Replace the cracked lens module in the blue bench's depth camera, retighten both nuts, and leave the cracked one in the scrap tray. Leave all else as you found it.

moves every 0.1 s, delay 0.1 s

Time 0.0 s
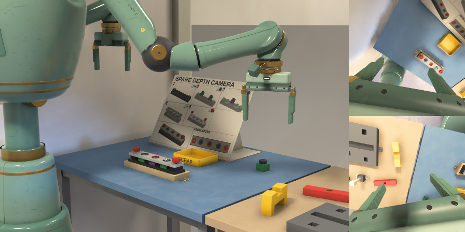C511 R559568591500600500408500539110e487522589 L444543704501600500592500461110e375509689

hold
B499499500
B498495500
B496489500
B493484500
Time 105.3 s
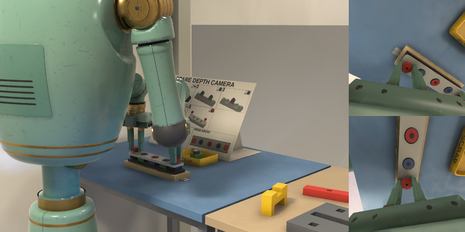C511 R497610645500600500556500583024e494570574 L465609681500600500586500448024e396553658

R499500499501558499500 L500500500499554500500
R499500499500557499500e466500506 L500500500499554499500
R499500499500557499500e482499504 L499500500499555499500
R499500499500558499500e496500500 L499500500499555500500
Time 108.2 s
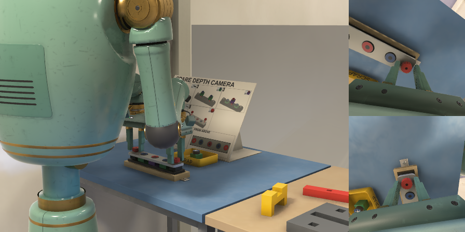C511 R497610645500600500439500421035e491570575 L465610681500600500410500544034e394544669

R500500500500443501500e528493499 L500500499500446501500
R500499500500443500500e515496500 L500500499501446501500
R499499500500443500500e503499500 L500499500501445501500
R500499500499443500500e500500500 L500500500500445500500
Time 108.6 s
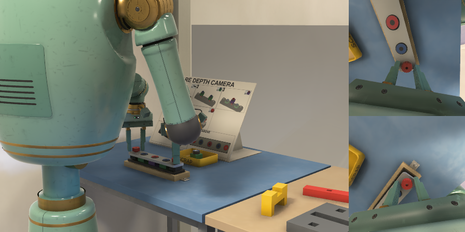C511 R497610645500600500517500401035e502568574 L465609681500600500406500467034e394546667

R500500500499442500500e502499500 L500500500500445500500
R500500500499442500500e501500500 L500500499501445500500
R500500499500443500500e500500499 L500499499501446501500
R500499499500443501500e499501499 L500500499500446501500
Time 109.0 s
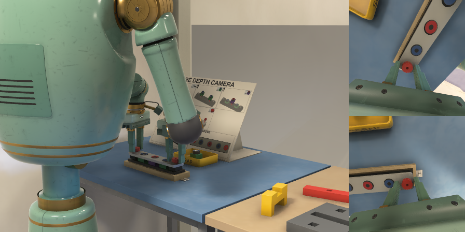C511 R497611645500600500584499446035e503567574 L465610681500600500457500410034e394548665

R500499500499443500500e499500500 L500499500500445500500
R499500500499443500500e500500501 L500500500500445500500
R500500500499442500500e499500500 L500500500501445500500
R500500499499442500500e500500499 L499500499501445501500
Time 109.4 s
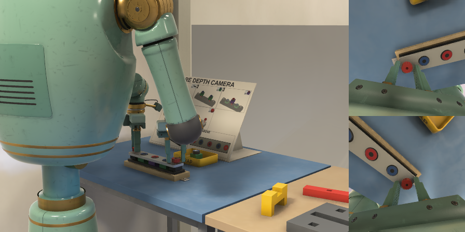C511 R497610645500600500599500515035e503567574 L465609681500600500525500403034e395550662

R500499500500443500500e500500500 L500499499500446500500
R500499500500443501500e500500500 L500499500500446500500
R500500500499443501500e500500500 L500500500500445500500
R499500500499443500500e505499501 L500500500501445501500
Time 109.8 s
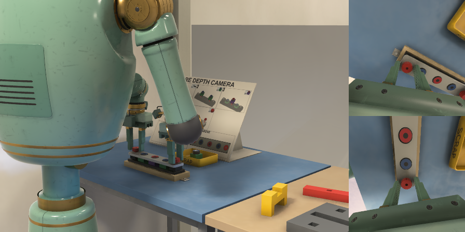C511 R497610645500600500547500588035e503568574 L465609681500600500591500457034e396552659

R499499500500443500500 L500500499501446501500
R500499500500446500500 L500500499501449500500
R501499500499465500500 L500500500500467500500
L500499500500487500500
